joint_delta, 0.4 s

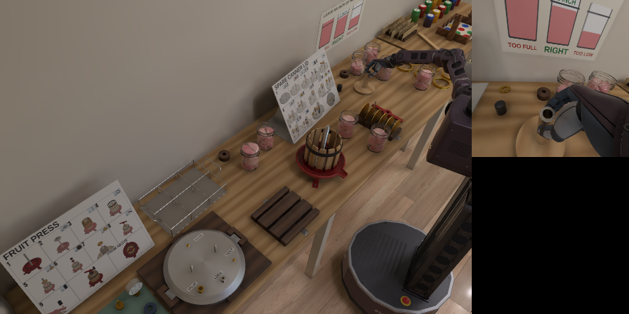R joints 79 77 -112 57 136 -18 7, 505 -577 99, 35 35 -87, 71 -71 0, 24, tips 13 21 105, 20 57 106, 5 57 106, -8 34 55, -18 33 50. Torso joints 642. Base. Camera 218 1253 1331, 35 -58 -74, -86 -51 0

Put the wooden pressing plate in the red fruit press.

R579509424521484499527482t502524492i499486496m499487494r500500497l501500497 B500500500
